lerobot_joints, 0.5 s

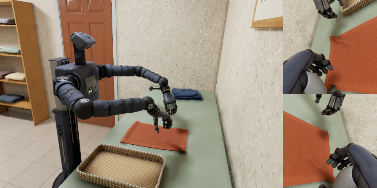R joints 85 41 -89 84 96 -47 -25, 637 -136 139, 14 0 -99, 48 87 7, 47, tips 15 16 124, 21 78 125, 4 78 125, -13 78 121, -27 80 109. L joints 86 39 -91 81 98 -45 -27, 642 123 132, 14 0 -99, -46 88 -7, 47, tips 15 -16 125, 21 -78 126, 4 -78 125, -13 -78 122, -27 -80 109. Torso joints 663. Base. Camera 780 -1121 691, -25 91 -33, 96 27 2
{"right_j1.pos": 85.2, "right_j2.pos": 41.4, "right_j3.pos": -89.2, "right_j4.pos": 83.8, "right_j5.pos": 95.6, "right_j6.pos": -46.5, "right_j7.pos": -24.6, "right_grip.pos": 49, "right_thumb_x.pos": 15.2, "right_thumb_y.pos": 15.8, "right_thumb_z.pos": 124.2, "right_index_x.pos": 21.0, "right_index_y.pos": 78.0, "right_index_z.pos": 125.4, "right_middle_x.pos": 4.1, "right_middle_y.pos": 78.2, "right_middle_z.pos": 124.9, "right_ring_x.pos": -12.7, "right_ring_y.pos": 78.4, "right_ring_z.pos": 121.3, "right_little_x.pos": -27.3, "right_little_y.pos": 80.1, "right_little_z.pos": 109.1, "left_j1.pos": 85.6, "left_j2.pos": 39.0, "left_j3.pos": -91.0, "left_j4.pos": 81.5, "left_j5.pos": 97.6, "left_j6.pos": -45.2, "left_j7.pos": -26.5, "left_grip.pos": 49, "left_thumb_x.pos": 15.1, "left_thumb_y.pos": -15.5, "left_thumb_z.pos": 124.6, "left_index_x.pos": 21.1, "left_index_y.pos": -77.7, "left_index_z.pos": 125.5, "left_middle_x.pos": 4.0, "left_middle_y.pos": -77.6, "left_middle_z.pos": 125.2, "left_ring_x.pos": -12.7, "left_ring_y.pos": -78.3, "left_ring_z.pos": 121.6, "left_little_x.pos": -27.2, "left_little_y.pos": -79.9, "left_little_z.pos": 109.4, "t1.pos": 663.3, "forward.pos": 0.0, "left.pos": 0.0, "turn_left.pos": 0.0}

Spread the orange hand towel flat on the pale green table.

{"right_j1.pos": 87.3, "right_j2.pos": 51.8, "right_j3.pos": -90.4, "right_j4.pos": 104.7, "right_j5.pos": 94.7, "right_j6.pos": -50.0, "right_j7.pos": -16.2, "right_grip.pos": 49, "right_thumb_x.pos": 15.1, "right_thumb_y.pos": 15.3, "right_thumb_z.pos": 124.0, "right_index_x.pos": 21.0, "right_index_y.pos": 77.9, "right_index_z.pos": 125.4, "right_middle_x.pos": 4.1, "right_middle_y.pos": 79.0, "right_middle_z.pos": 125.0, "right_ring_x.pos": -12.7, "right_ring_y.pos": 78.5, "right_ring_z.pos": 121.3, "right_little_x.pos": -27.6, "right_little_y.pos": 79.8, "right_little_z.pos": 109.5, "left_j1.pos": 88.2, "left_j2.pos": 51.2, "left_j3.pos": -93.2, "left_j4.pos": 105.0, "left_j5.pos": 92.5, "left_j6.pos": -47.4, "left_j7.pos": -12.1, "left_grip.pos": 49, "left_thumb_x.pos": 15.1, "left_thumb_y.pos": -15.6, "left_thumb_z.pos": 124.6, "left_index_x.pos": 21.1, "left_index_y.pos": -78.4, "left_index_z.pos": 125.3, "left_middle_x.pos": 4.1, "left_middle_y.pos": -78.2, "left_middle_z.pos": 125.3, "left_ring_x.pos": -12.6, "left_ring_y.pos": -78.3, "left_ring_z.pos": 121.6, "left_little_x.pos": -27.1, "left_little_y.pos": -80.1, "left_little_z.pos": 109.4, "t1.pos": 660.3, "forward.pos": 0.0, "left.pos": 0.0, "turn_left.pos": 0.0}
